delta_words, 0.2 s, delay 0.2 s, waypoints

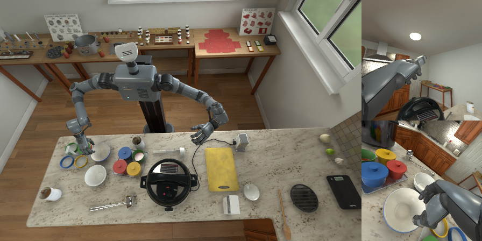R -675 1139 448, 12 99 5, 21 3 -98, 44, tips 17 17 123, 26 77 125, 6 77 124, -15 77 121. L 45 831 392, -87 41 -27, 8 66 74, 0, tips 67 -95 80, 27 -81 105, 6 -85 111, -16 -79 106. Base. Camera 1272, -1 86 51, 100 1 0

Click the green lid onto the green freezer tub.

R left 48 down 9 away 15 tipnear 2 ccw 2 tipleft 6 open 1t500500500i500499500m500500500r500500500 L right 1 down 1 tipaway 0i500500499m500500499r500501500 B500500500
